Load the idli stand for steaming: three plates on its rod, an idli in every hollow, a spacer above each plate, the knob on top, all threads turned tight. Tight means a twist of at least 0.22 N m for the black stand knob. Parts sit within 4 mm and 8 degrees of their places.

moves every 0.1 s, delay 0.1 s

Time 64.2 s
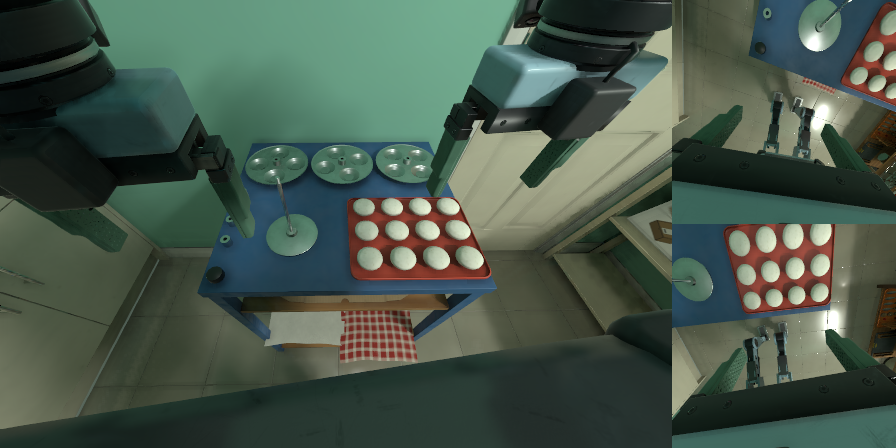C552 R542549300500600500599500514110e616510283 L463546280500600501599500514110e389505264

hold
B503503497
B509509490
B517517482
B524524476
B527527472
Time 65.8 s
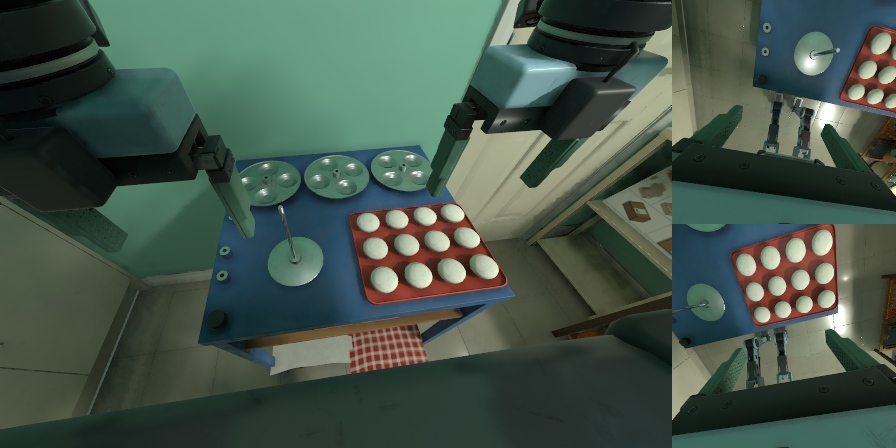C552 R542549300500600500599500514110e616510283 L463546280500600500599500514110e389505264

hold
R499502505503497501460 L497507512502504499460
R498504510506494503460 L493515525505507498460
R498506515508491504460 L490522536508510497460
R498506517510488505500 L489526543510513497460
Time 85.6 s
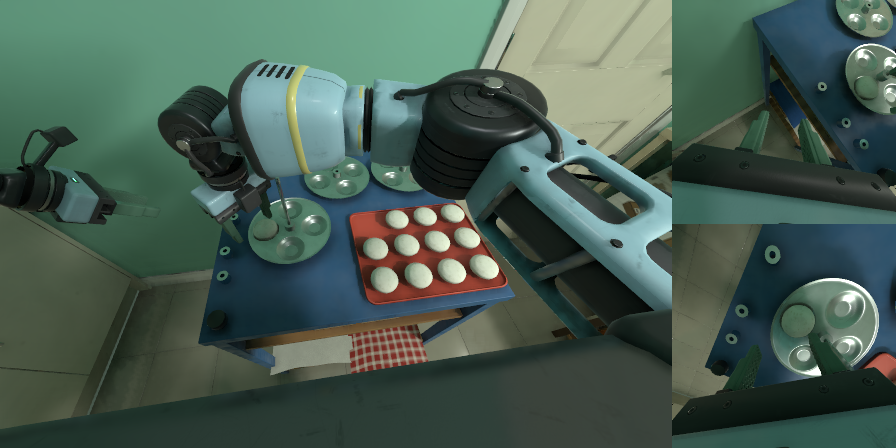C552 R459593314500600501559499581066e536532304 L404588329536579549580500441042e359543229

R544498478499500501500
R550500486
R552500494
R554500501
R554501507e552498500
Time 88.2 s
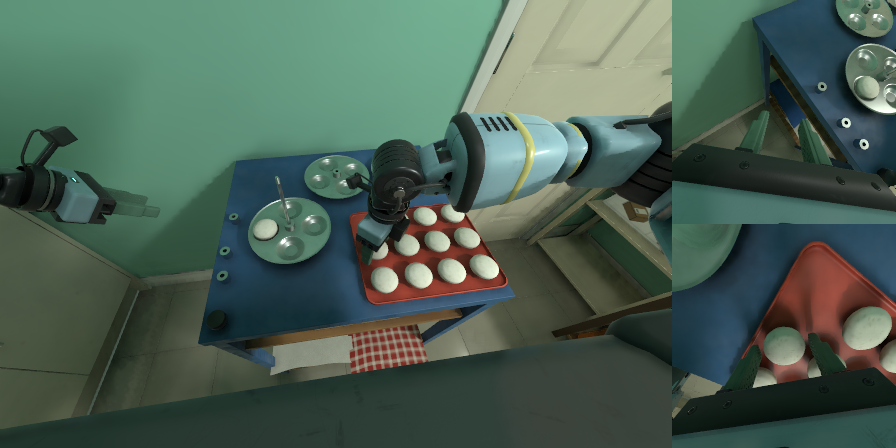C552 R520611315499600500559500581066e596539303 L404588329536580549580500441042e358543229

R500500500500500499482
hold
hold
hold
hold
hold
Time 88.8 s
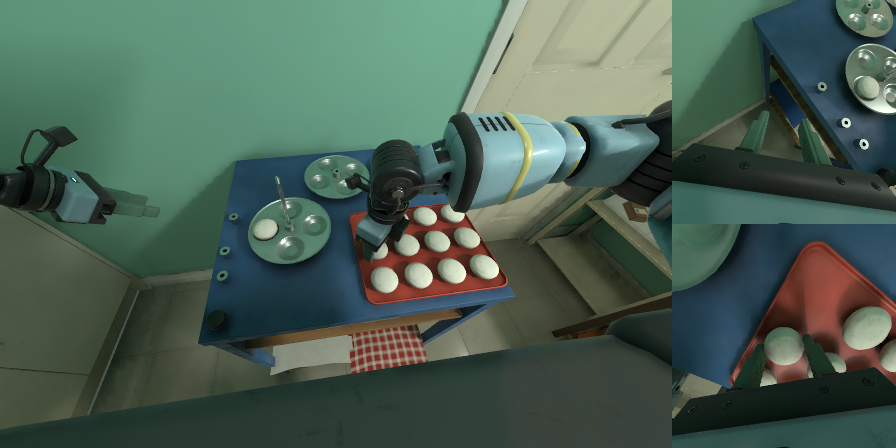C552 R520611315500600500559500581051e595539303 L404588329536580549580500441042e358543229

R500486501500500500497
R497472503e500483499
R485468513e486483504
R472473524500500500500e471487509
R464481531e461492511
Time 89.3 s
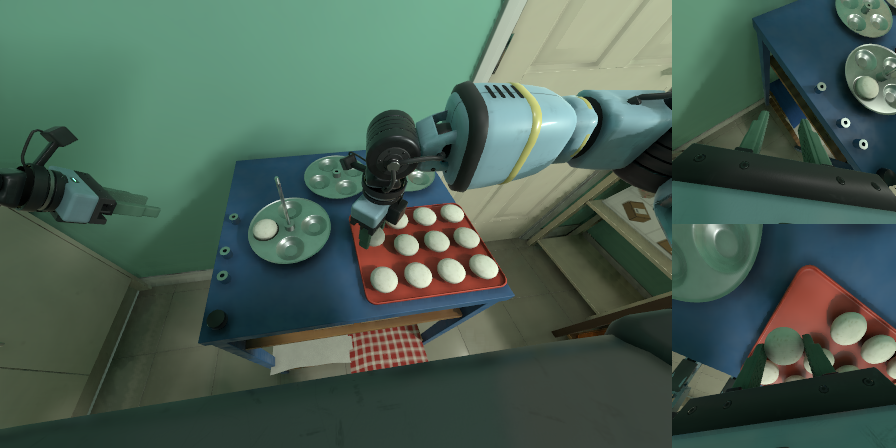C552 R514599320500600500559500581051e589533305 L404588329536580549580500441042e358543229

R461487534e458496510
R460490535
R460491535
R457493533
R456495529
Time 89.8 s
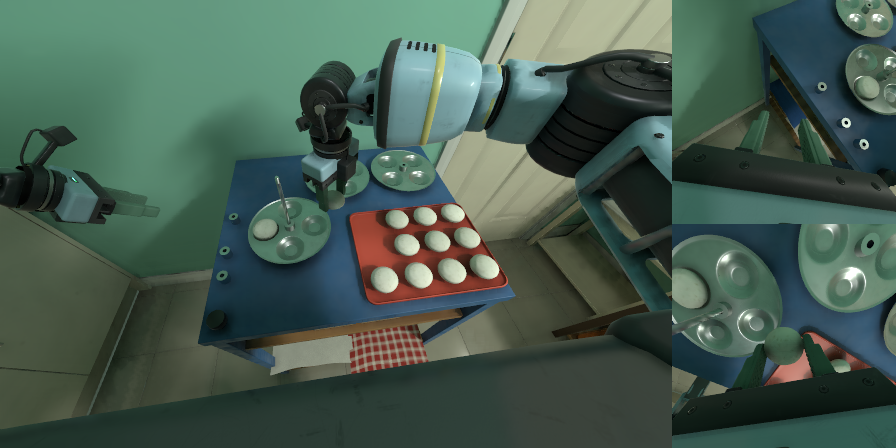C552 R491593339500600500559500581051e563532309 L404588329536580549580500441042e358543229

R456497524
R459499520
R465501508
R474503490
R484508483
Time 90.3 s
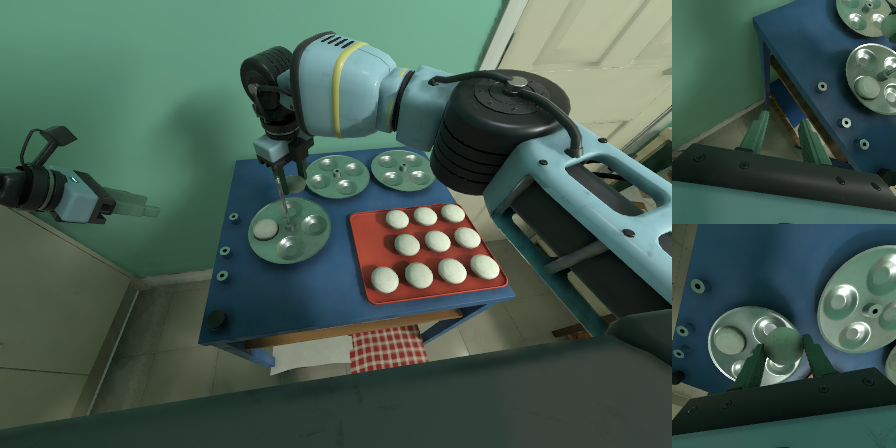C552 R471592344500600500559500581051e538535305 L404588329536580549580500441042e359543229

R494514488
R500514494
hold
hold
hold
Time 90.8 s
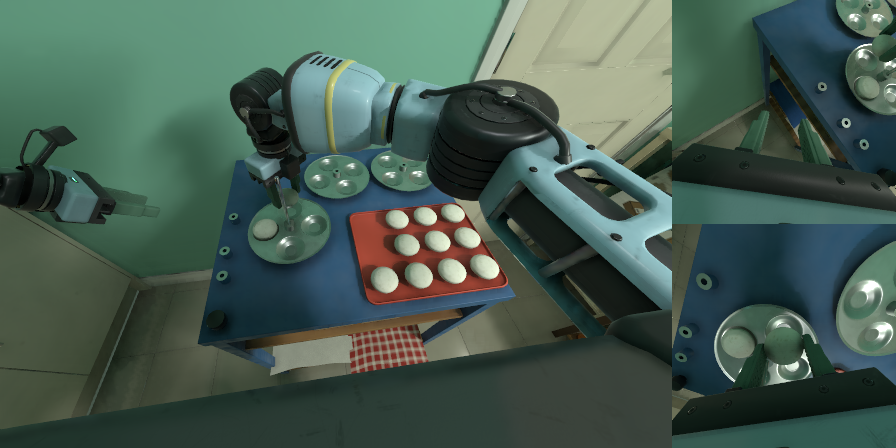C552 R469597340500600500559500581051e539537305 L404588329536580549580500441042e358543229

hold
hold
R499511501
R499522501
R499523500
R499517500500500500515
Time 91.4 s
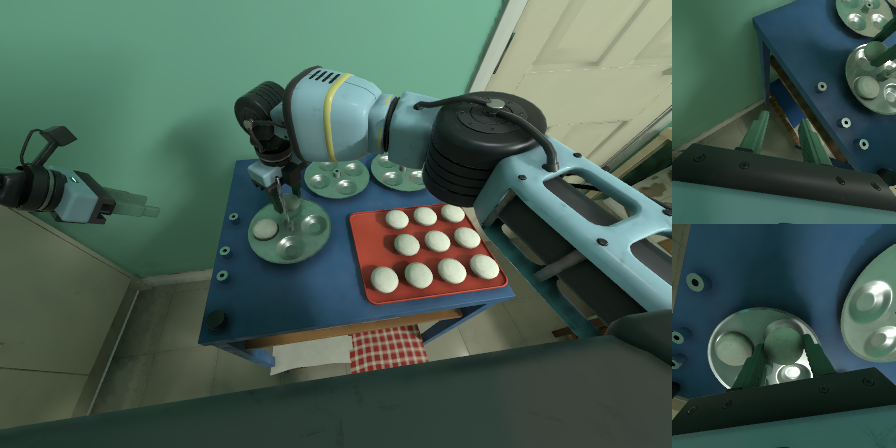C552 R469604341500600500559500581051e538541305 L404588329536580549580500441042e358543229

R500510500
R500504500
hold
hold
hold
R500486500
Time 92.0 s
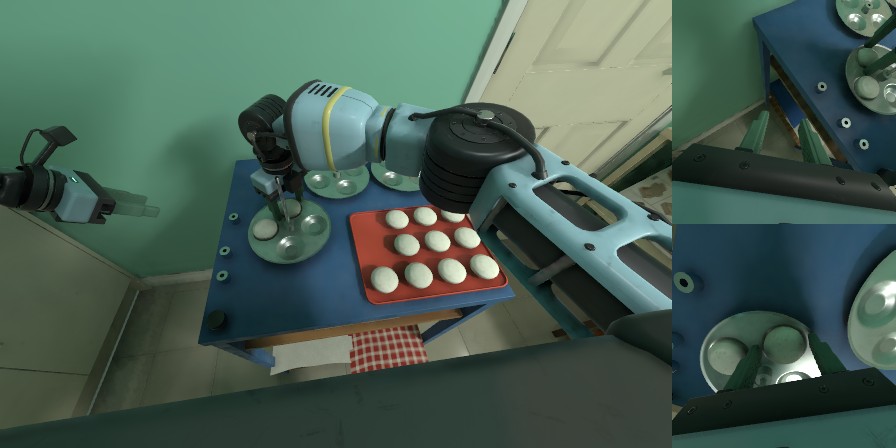C552 R469606341500600500559500581066e538542305 L404588329536580549580500441042e358543229

R503474501
R516472508
R529476512
R538485500e541483508
R540493481e553487507
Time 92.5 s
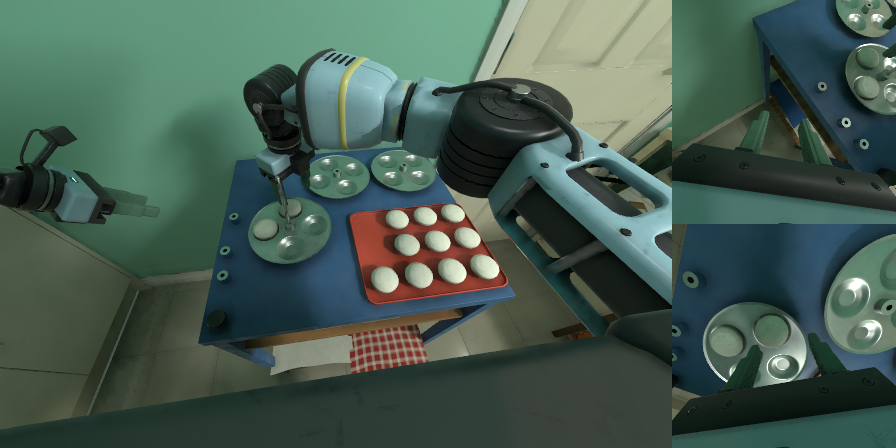C552 R478594344500600501559500581066e549534308 L404588329536579549580500441042e358543229

R538497468e554491504
R534498462e550493500
R533499460499500500500e546492497
R533499461
R534499460
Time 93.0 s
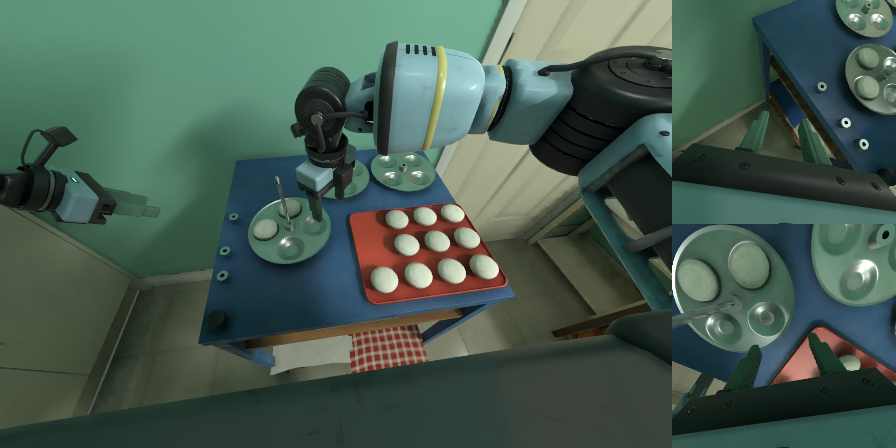C552 R498593326499600501559500581066e576530308 L404588329536579549580500441042e358543229

R534499459
R533499460
R533500460
R531504463e530498488
R526509468e525501490
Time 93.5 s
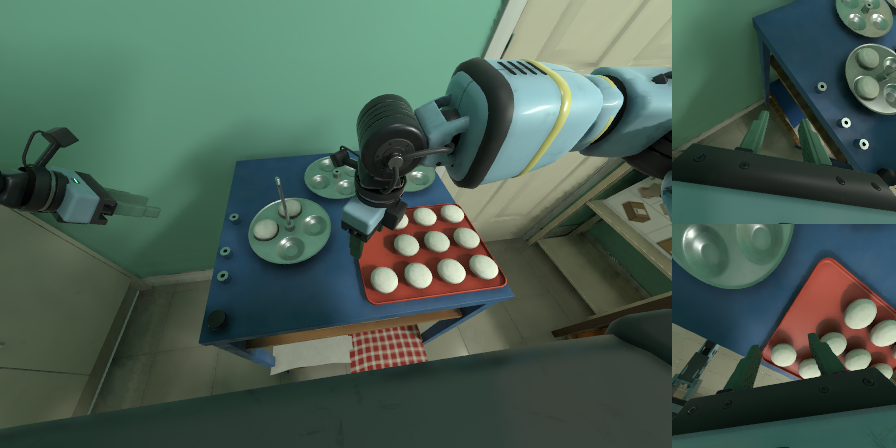C552 R517593304499600501559500581066e596529302 L404588329536579549580500441042e358543229

R516513480e515505494 Le500500500
R506514492
R502511498
hold
hold
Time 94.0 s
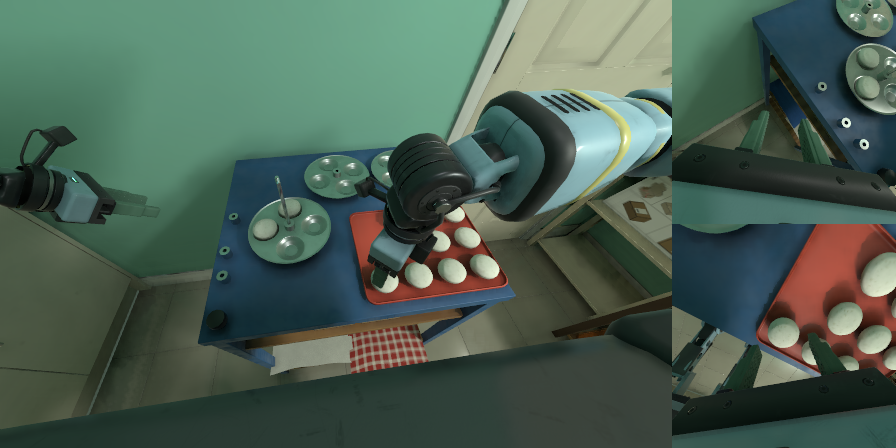C552 R523598297500600500559500581066e600531300 L404588329536579549580500441042e358543229

hold
hold
R500508499
R500517499
R500523499
R500524499
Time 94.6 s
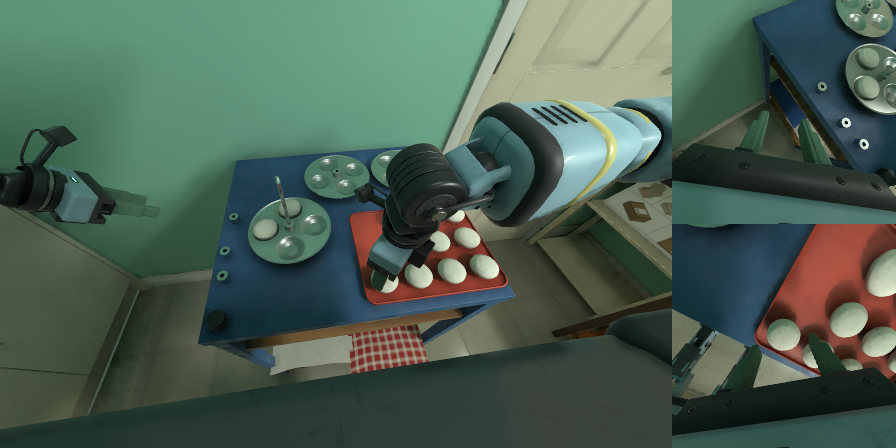C552 R523603297500600500559500581066e600535301 L404588329536580549580500441042e358543229

R500519499
R500513500
R500506500
hold
hold
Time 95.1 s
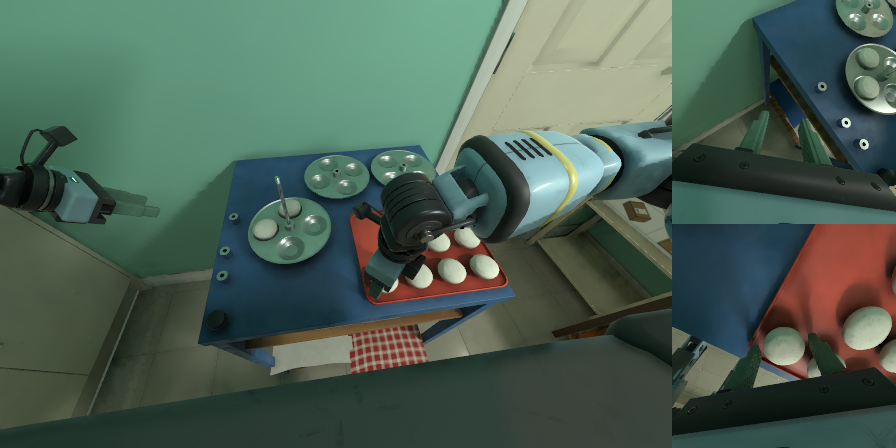C552 R523611296500600500559500581066e599538302 L404588329536580549580500441042e358543229

R500500500500500500483
hold
hold
R500500500500500500493
hold
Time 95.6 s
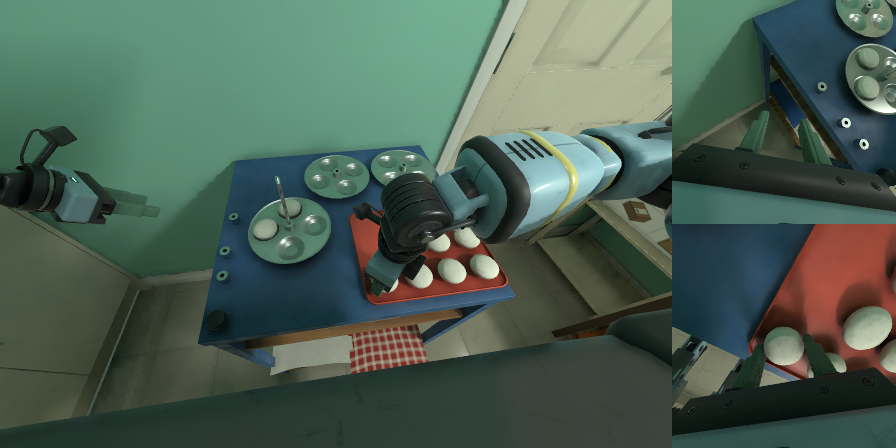C552 R523611296500600500559500581051e599538302 L404588329536580549580500441042e358543229

hold
R500487500
R497475501e500482499
R484471505500500500508
R470474510
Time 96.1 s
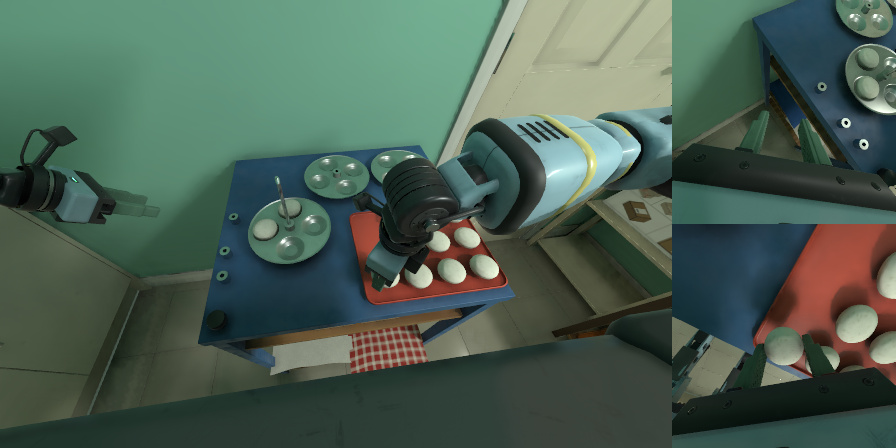C552 R520602297500600500559500581050e597533302 L404588329536579549580500441042e358543229

R459481514
R454489516
R453492517501500500506
R452492517e454496508
R452493516500500501500e454496504
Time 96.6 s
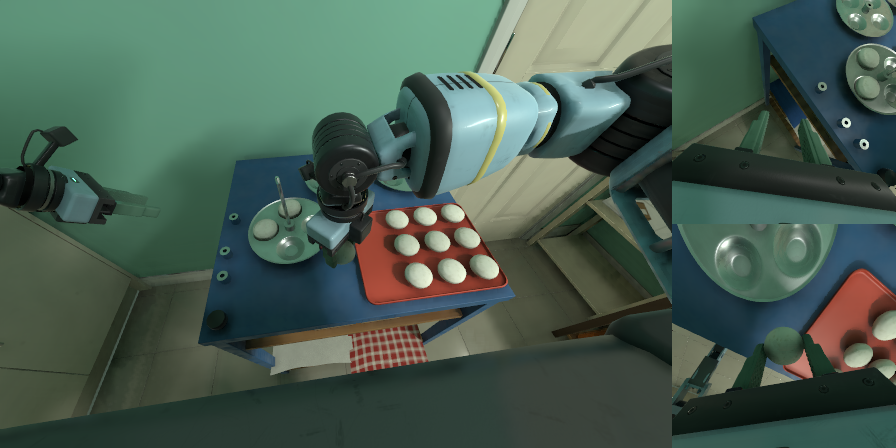C552 R496595306501600500559500581050e573530308 L404588329536580549580500441042e358543229

R453493516
R456496516
R461500514
R475507509
R490512504
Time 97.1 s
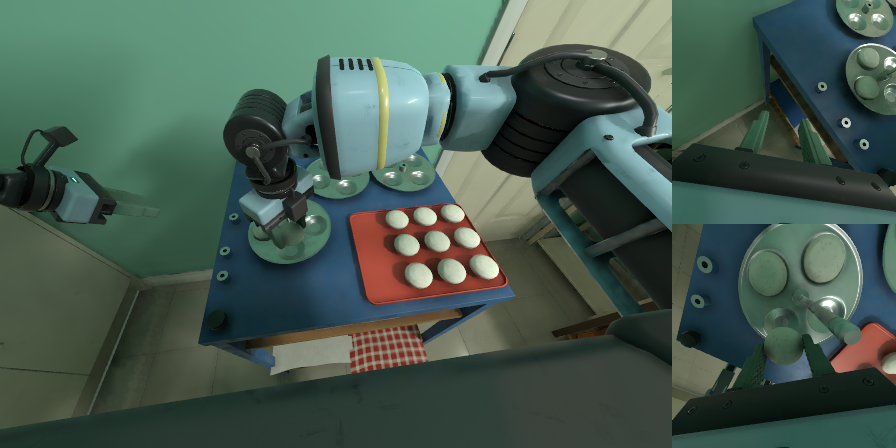C552 R474594313500600499559500581050e552532308 L404588329536580549580500441042e359543229

R499509502
R500503501
hold
hold
hold
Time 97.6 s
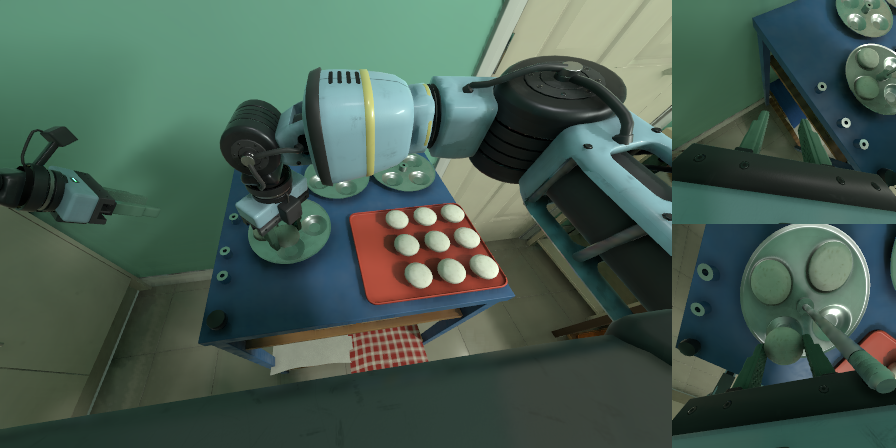C552 R473597313500600500559500581050e551533308 L404588329536580549580500441042e358543229

hold
R501508499
R501515499
R500518500
R500517500
R500515500
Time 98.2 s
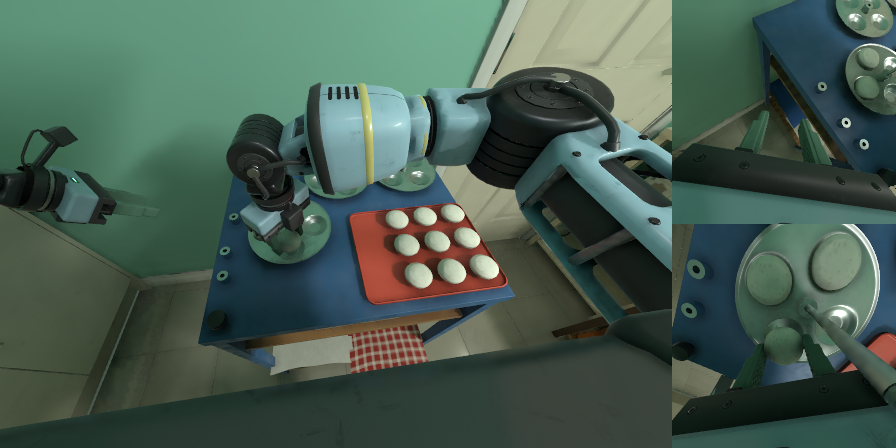C552 R474602313500600500559500581050e551536308 L404588329536580549580500441042e358543229

R500510500500500500516
R500505500
R500502500
hold
hold
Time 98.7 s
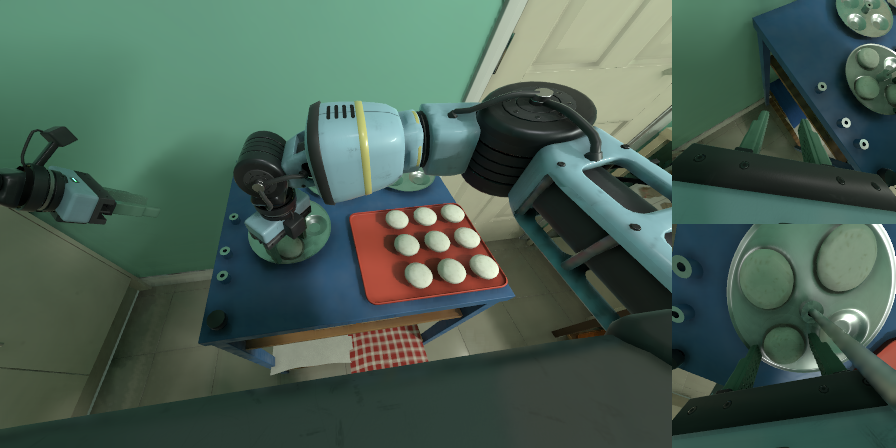C552 R474607313500600500559500581066e550539308 L404588329536580549580500441042e358543229

hold
R500487500
R503475500
R518473501
R535479502e533484502
R546487504e544486501
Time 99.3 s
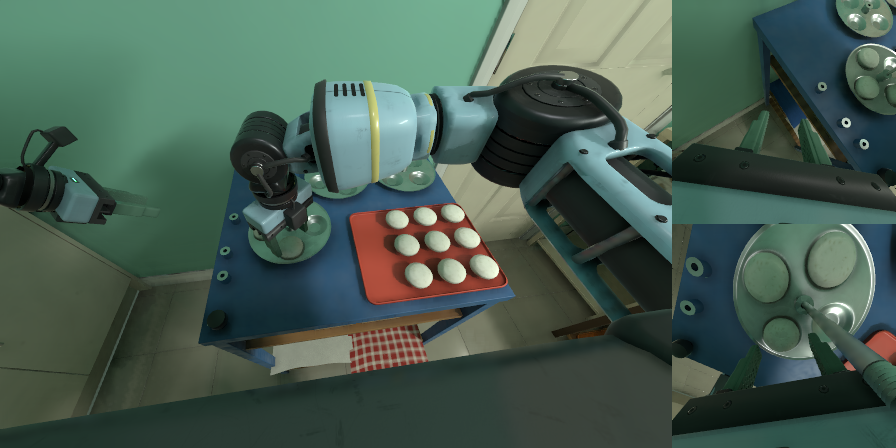C552 R479597313500600500559500581066e559532309 L404588329536579549580500441042e359543229

R550494503
R551496503
R551497504
R552497504
R552497503e548498486
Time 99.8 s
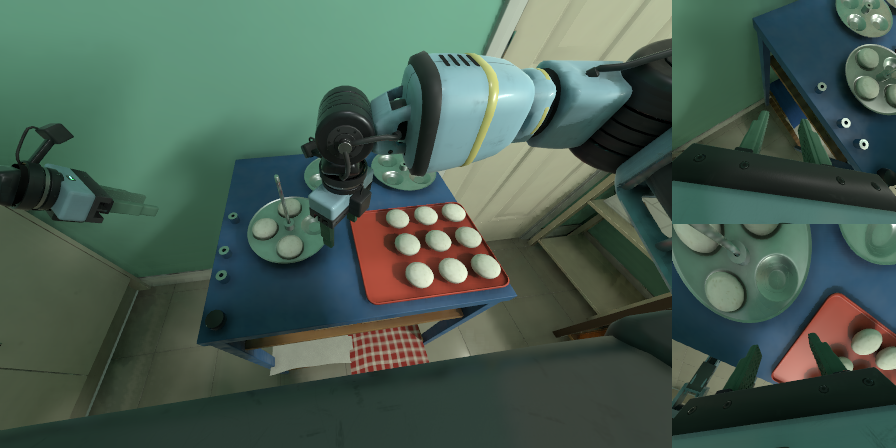C552 R507593315499600500559500581066e587529305 L404587328536579549580500441042e358543229

R552497503e546496482
R551498503
R547503502
R541506503
R526512502500499499500
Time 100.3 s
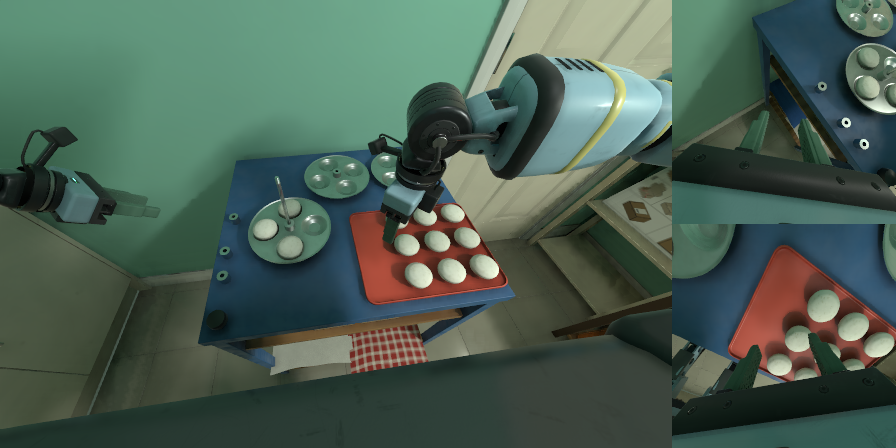C552 R534594318499600500559500581066e610532295 L404588329536580549580500441042e358543229

R510514501
R501510500
hold
hold
hold
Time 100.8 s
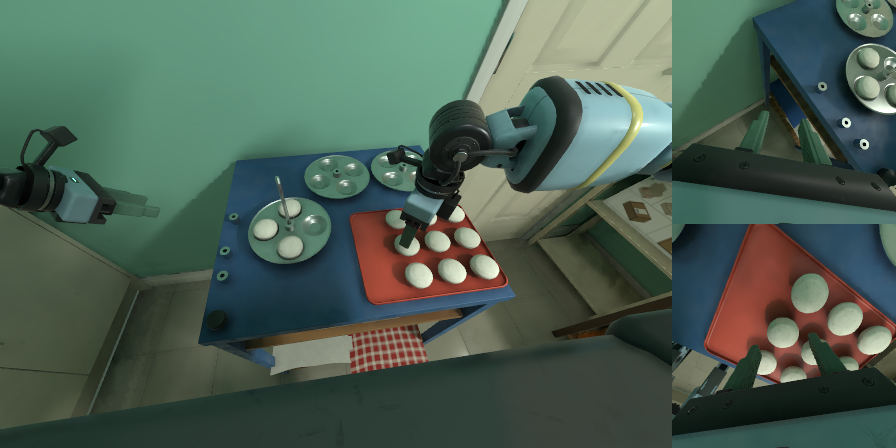C552 R538598318500600500558500581066e612534294 L404588329536580549580500441042e358543229

R500500500
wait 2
R500508500
R500517499
R500523499
R499523499e498507502
